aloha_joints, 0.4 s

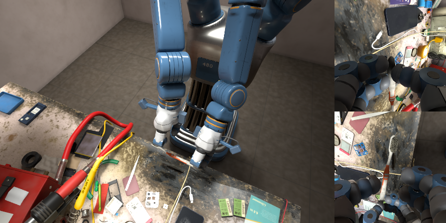R joints -9 58 6 76 140 -40 39, 627 -36 162, 28 5 -96, -96 1 -28, 24, tips 0 -24 108, 15 22 109, -15 23 110. L joints -34 69 -41 95 154 17 39, 650 77 117, 69 -6 -72, 71 -14 69, 1, tips 0 13 108, 15 -11 109, -15 -11 111. Torso joints 196. Camera 865 88 655, -52 -26 -81, -43 90 -2
[-0.599, 1.197, -0.714, 1.655, 2.695, 0.290, 0.679, 0.01, 0.000, 0.013, 0.108, 0.015, -0.011, 0.109, -0.015, -0.011, 0.111, -0.165, 1.020, 0.099, 1.319, 2.442, -0.697, 0.684, 0.21, 0.000, -0.024, 0.108, 0.015, 0.022, 0.109, -0.015, 0.023, 0.110, 0.196]

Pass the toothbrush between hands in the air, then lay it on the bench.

[-0.294, 1.138, -0.209, 1.375, 2.445, -0.335, 0.718, 0.00, 0.000, 0.010, 0.106, 0.015, -0.010, 0.108, -0.015, -0.008, 0.109, -0.070, 0.763, 0.086, 1.663, 2.406, -0.588, 0.676, 0.20, 0.000, -0.024, 0.107, 0.015, 0.022, 0.109, -0.015, 0.023, 0.110, 0.196]
